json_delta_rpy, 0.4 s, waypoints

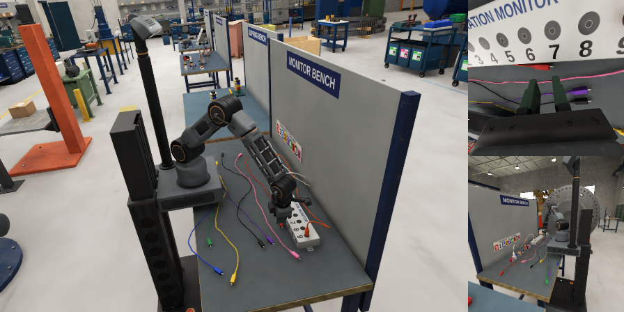R 378 -295 67, 1 26 -97, 0 -97 -26, 24. Base. Camera 104 -1137 853, 12 86 -49, 98 -18 -8

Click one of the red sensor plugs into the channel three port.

{"arm": {"position": {"x": 2.5, "y": 0.4, "z": -47.1}}, "base": {"forward": -0.1, "left": 0.0, "turn_left": 0.0}}
